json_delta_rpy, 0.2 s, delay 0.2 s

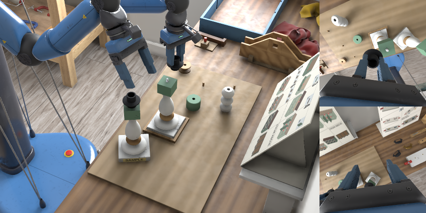R 664 -143 454, 50 -15 -85, -29 -96 0, 74. L 640 147 299, 0 1 -100, -49 -87 0, 29. Base. Camera 1120 -967 1267, -31 64 -70, 90 44 1

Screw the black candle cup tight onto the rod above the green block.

{"left": {"grip": 0.00}}
